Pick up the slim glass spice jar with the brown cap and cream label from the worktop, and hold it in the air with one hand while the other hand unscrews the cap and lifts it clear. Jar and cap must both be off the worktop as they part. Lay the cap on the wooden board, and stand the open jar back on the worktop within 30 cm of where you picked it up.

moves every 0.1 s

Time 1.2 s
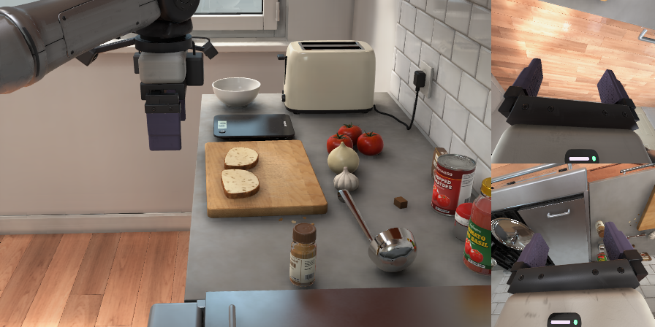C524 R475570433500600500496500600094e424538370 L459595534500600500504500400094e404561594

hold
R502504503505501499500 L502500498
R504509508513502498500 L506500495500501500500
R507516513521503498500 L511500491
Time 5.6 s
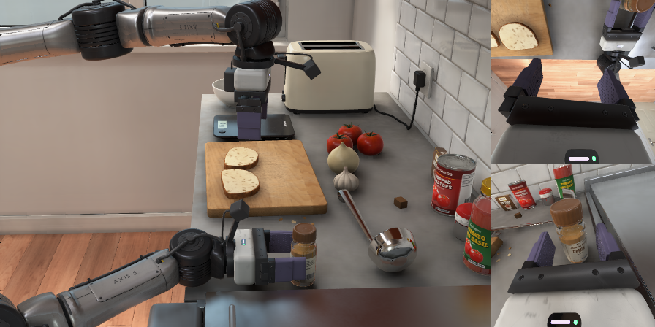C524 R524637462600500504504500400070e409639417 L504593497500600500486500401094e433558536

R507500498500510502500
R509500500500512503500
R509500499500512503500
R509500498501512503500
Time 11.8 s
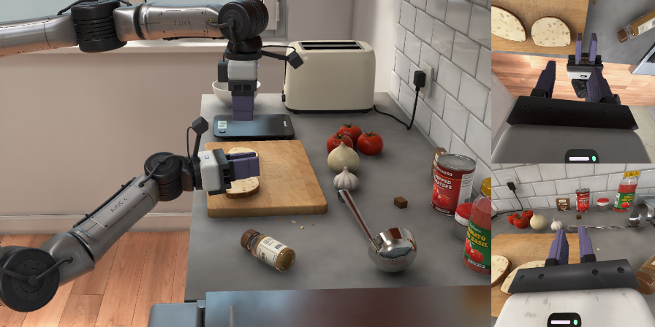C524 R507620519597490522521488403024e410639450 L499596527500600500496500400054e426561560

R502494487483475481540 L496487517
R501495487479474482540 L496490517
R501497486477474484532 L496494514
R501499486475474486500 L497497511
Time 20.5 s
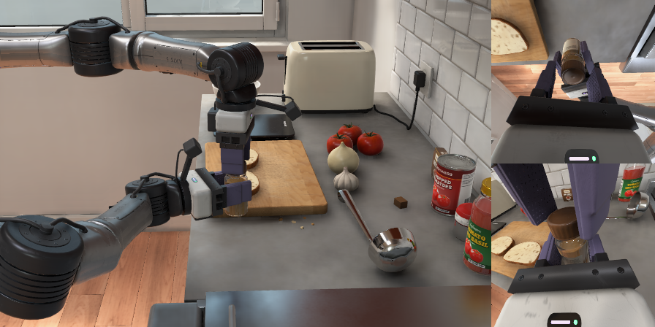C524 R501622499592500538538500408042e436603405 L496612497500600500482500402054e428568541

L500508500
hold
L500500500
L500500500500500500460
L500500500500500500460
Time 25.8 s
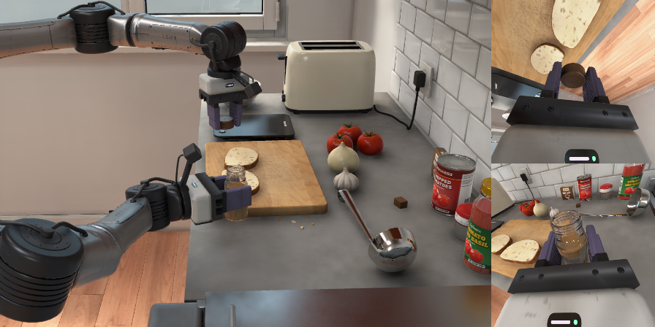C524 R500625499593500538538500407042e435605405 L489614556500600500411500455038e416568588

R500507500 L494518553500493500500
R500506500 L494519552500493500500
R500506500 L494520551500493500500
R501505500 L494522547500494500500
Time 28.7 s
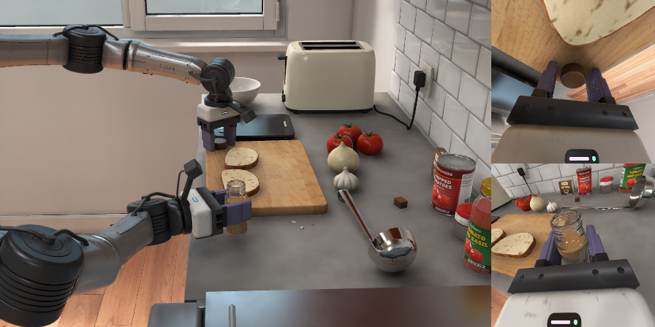C524 R501632499593500538538500407042e434608407 L484644597500600500420500439052e404583603

R500503500 L500491500
R500506500 L499480500
R500508500 L497466500
R500507501 L494456500500500500540
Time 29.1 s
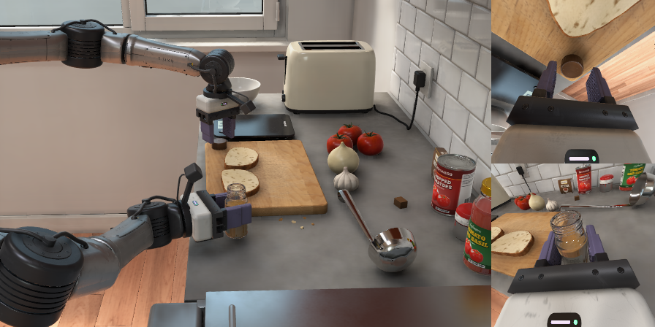C524 R501634498593500538538500407042e434609407 L484636597500600500420500440052e403580605

R500507501 L489451500500500500540
R500506500 L484451499500500500540
R500505499 L481459499500500500540
R500504500 L481470499500500500535
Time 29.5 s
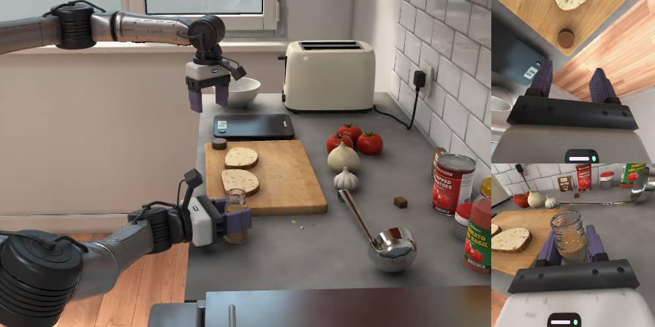C524 R501636499593500538538500407042e433610408 L478616597501600500420501439068e397571612

L487484499
L495494500
hold
hold
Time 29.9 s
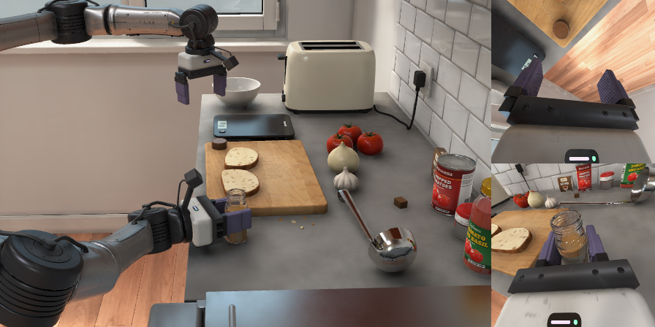C524 R501636499593500538538500407042e433610408 L474612597501600500420501439094e394569614

hold
hold
R500500500
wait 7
R500500500500500500524
hold
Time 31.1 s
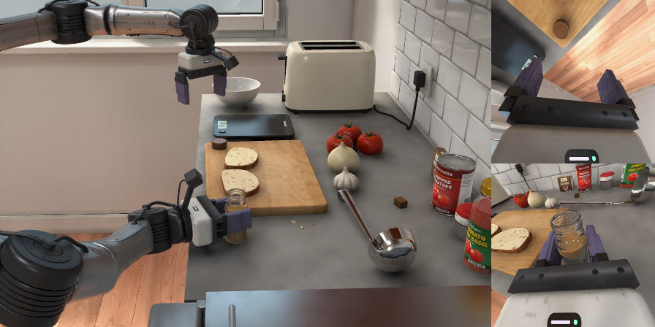C524 R501636499593500538538500407042e433610408 L474612597500600500420500439094e394569614

hold
hold
hold
hold
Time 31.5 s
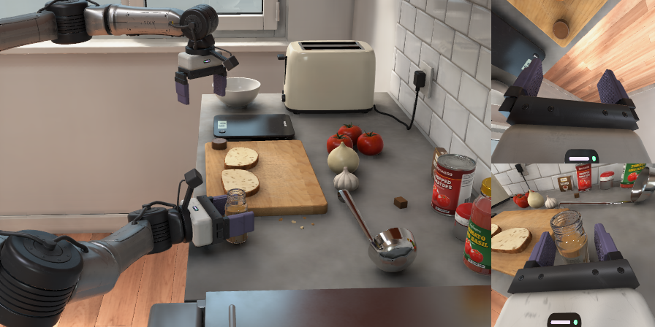C524 R501636499593500538538500407066e433610408 L474612597500600500420500439094e394569614

R499500500
R492501497
R484502493
R475500489
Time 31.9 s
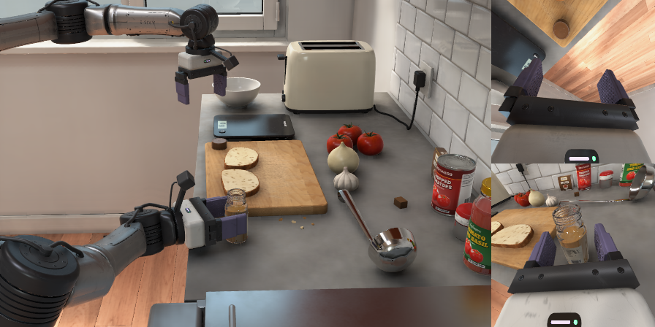C524 R496637497593500538538500407066e432611405 L474612597500600500420500439094e394569614

R469497486500500500528
R464494485
R462492485e493499477
R466491486
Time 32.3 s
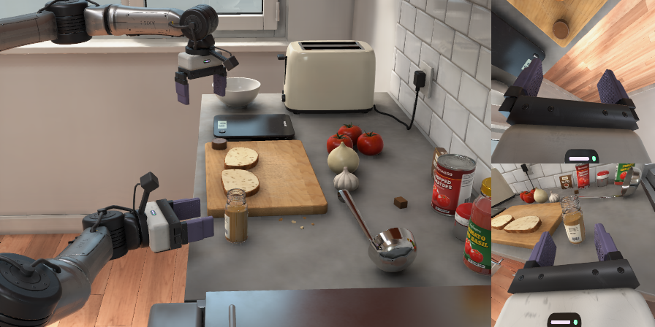C524 R481634490593500538538500407066e429612396 L474612597500600500420500439094e394569614

R474491489
R485494494
hold
R500500500
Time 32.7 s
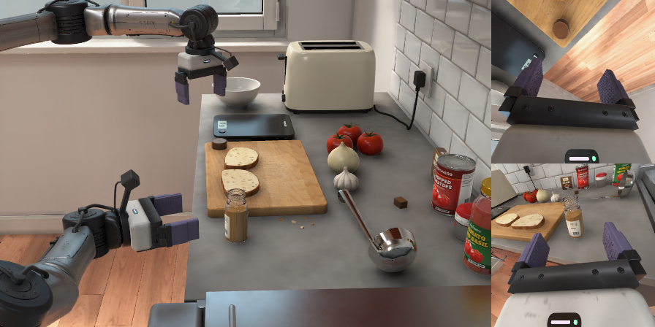C524 R475632488593500538538500407094e428611392 L474612597500600500420500439094e394569614

hold
hold
hold
hold
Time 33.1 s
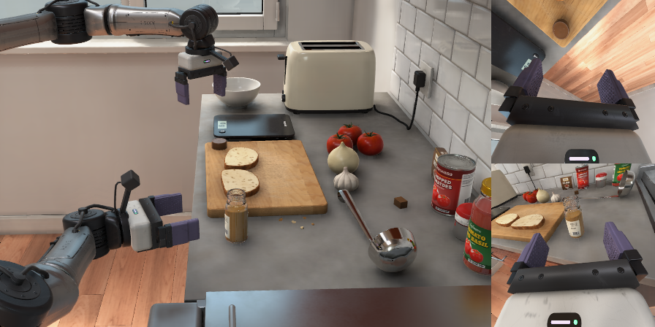C524 R475632488593500538538500407094e427612392 L474612597500600500420500439094e394569614

hold
hold
hold
hold
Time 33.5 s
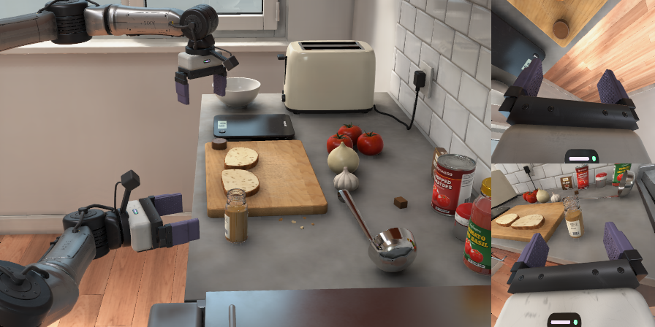C524 R475632488593500538538500407094e427612392 L474612597500600500420500439094e394569614

done
